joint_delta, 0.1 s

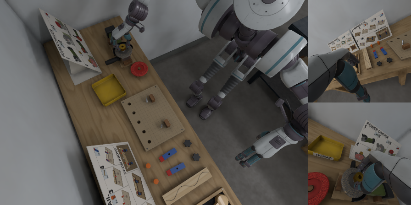R joints 43 128 -28 133 -117 42 -94, 536 -524 990, 2 -2 -100, 86 -50 3, 32, tips 22 31 153, 34 83 154, 9 83 154. L joints 75 74 -8 133 78 -98 43, 550 363 1120, 1 -1 -100, -100 4 -1, 117, tips 22 11 153, 30 -126 155, 6 -127 154. Torso joints 359. Base. Camera 925 154 1868, -28 -27 -92, -72 69 1

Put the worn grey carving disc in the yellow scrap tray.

R505515506497529494483485t502528492i498488497m500487495 L528459474520501512501483t500490500i500510500m500511500 B500500500
